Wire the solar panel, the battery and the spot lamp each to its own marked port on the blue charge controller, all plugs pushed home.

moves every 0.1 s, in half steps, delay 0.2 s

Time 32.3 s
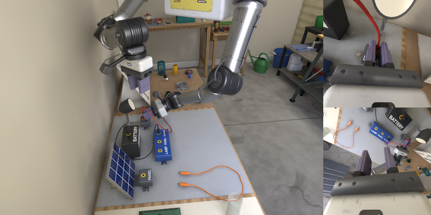C534 R471585401500600500425500566032e437558473 L462660466407531478477500597011e548596428

hold
hold
hold
hold
hold
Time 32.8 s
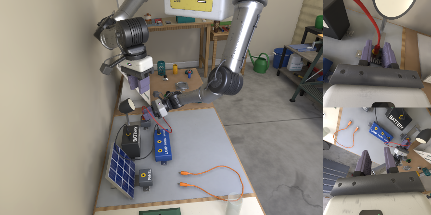C534 R471585401500600500425500566032e437558473 L462660466407531478477500597025e549596428

L524484507500500500507
L552468515501500498500
L568454524508494488500
L563444527516486479500
L548450525528480468500e533498483
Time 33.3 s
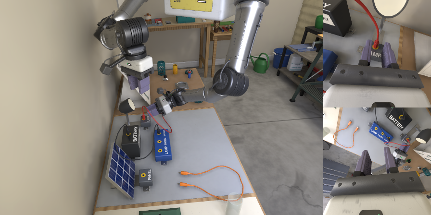C534 R471585401500600500425500566032e437558473 L471654469409535477475499597025e556596423

L533464519536474457500e514498493
L518472517539470452500e501500503
L516478520539470452500e492504512
L513482520539472452500
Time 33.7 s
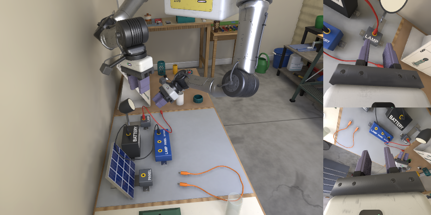C534 R471585401500600500425500566032e437558473 L479645473428565474456486589032e560596422

L508488520539472452500
L507496519539470452500
L506502520539470452500
L504510519539470452500
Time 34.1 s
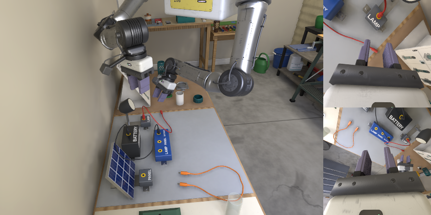C534 R471585401500600500425500566032e437558473 L481642477461591485433483572032e557597426

L502518518539470452500
L502528518539472452500
L503536517537474455500
L501546513525482469500
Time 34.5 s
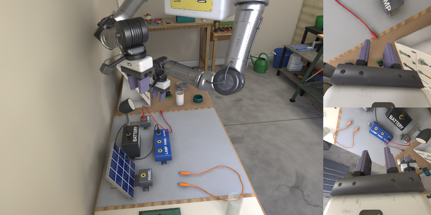C534 R471585401500600500425500566032e437558473 L482646481497600509415493552032e552599433

L499552509513490484500
L499536504506496494500
hold
hold
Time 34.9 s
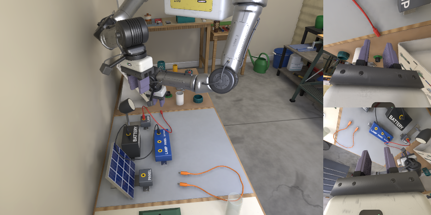C534 R471585401500600500425500566032e437558473 L482655483511597522410500543032e550599438

L501500498
L501502498499498502500
L506506502500484500500
L510512507500470500500
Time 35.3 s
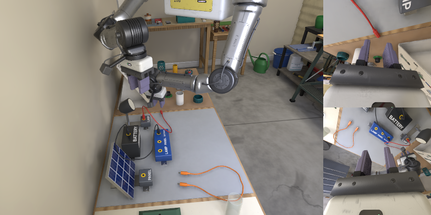C534 R471585401500600500425500566032e437558473 L482656483510597522409500541032e550599437

L512518508500456500500
L508522506500446500500
L506526502500442500500
L506530502500442500500
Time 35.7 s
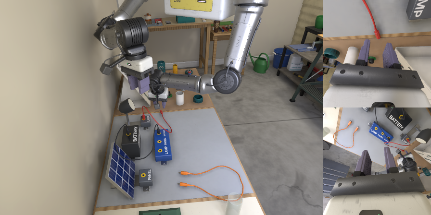C534 R471585401500600500425500566032e437558473 L484659484503597524401500513032e557602442

L503538502498452499500
L502542501497466501500
L500540500499482502500
L503534499
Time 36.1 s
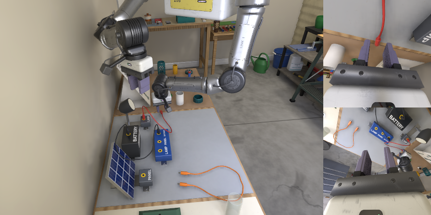C534 R471585401500600500425500566032e437558473 L485667485495597523402500478032e563604448

L500522500
L498512499500500500468
hold
hold
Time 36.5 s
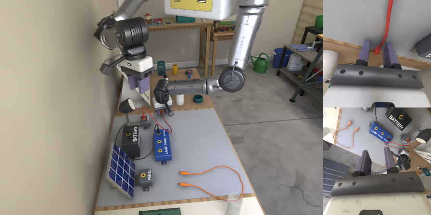C534 R471585401500600500425500566032e437558473 L485672485494597523403500476032e562604449

hold
L500504500
hold
hold
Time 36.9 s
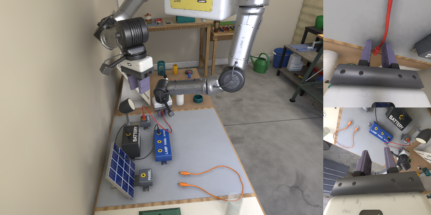C534 R471585401500600500425500566032e437558473 L485672484494597523403500475016e562604449

hold
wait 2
L503476492500502500500
L502448479496504502500
L499432454484510506500
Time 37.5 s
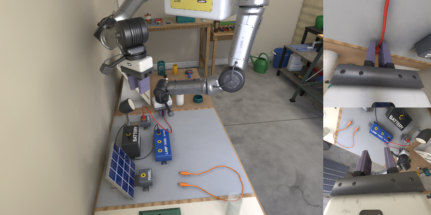C534 R471585401500600500425500566032e437558473 L485670484494597523403500476011e563604449

L499432432472516510500e514492454
L500440413461524515500e514488442
L500450402453530517500
L498458394447532518500
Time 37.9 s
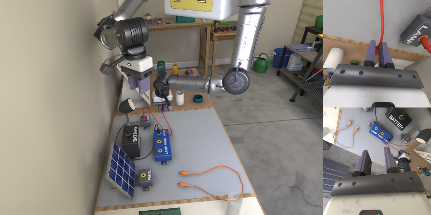C534 R471585401500600500425500566032e437558473 L485657473490599510402491485011e566603439

L498466394448532521500
L497472392448532521500
L498478391446532520500
L496482394446534520500
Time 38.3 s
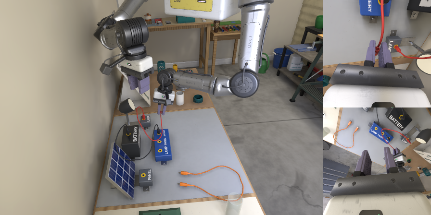C534 R471585401500600500425500566032e437558473 L485649451474594477404477514011e570597423

L498486401446534520500
L497490410448532521500
L496496418447532522500
L494500429445534521500
